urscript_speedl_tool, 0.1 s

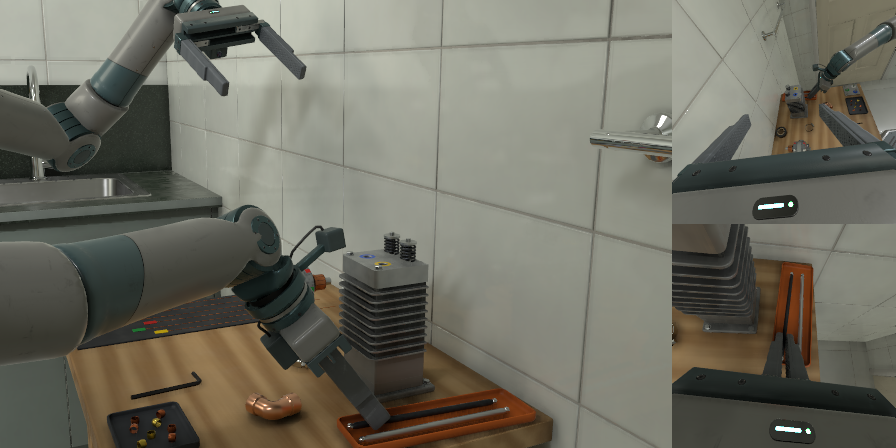R 45 382 755, 56 81 20, 34 0 -94, 7. L -114 7 1109, 58 54 -61, -79 17 -59, 128. Camera 403, 0 21 98, 100 0 0

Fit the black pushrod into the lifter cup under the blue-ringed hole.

speedl(in_tool([0.052, 0.001, -0.072, 0.00, 0.00, 0.00]), a=5) # right
rq_move(255) # right
speedl(in_tool([0.000, 0.000, 0.000, 0.00, 0.00, 0.00]), a=5) # left
rq_move(0) # left
